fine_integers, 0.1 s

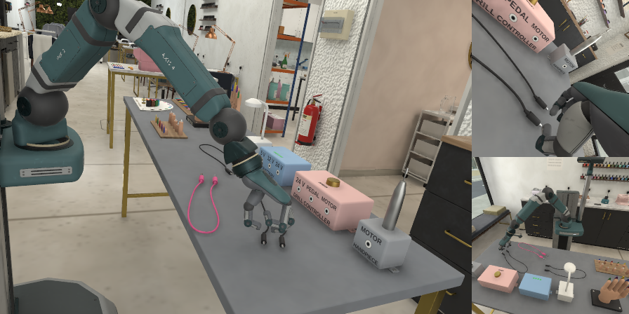R 437 -516 29, -13 -16 -98, 78 -62 0, 10, tips 17 29 106, 18 64 107, 6 43 74. Base. Camera 24 -990 396, 52 79 -32, 85 -50 14
43744,-51587,2921,27366,13151,-2868,983,1748,2863,10571,1780,6359,10662,629,4333,7390,0,0,0

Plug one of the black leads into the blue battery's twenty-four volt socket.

44635,-50015,1610,27172,13499,-2847,0,1848,3863,10271,1980,5459,10362,629,4333,7090,-7,0,-1
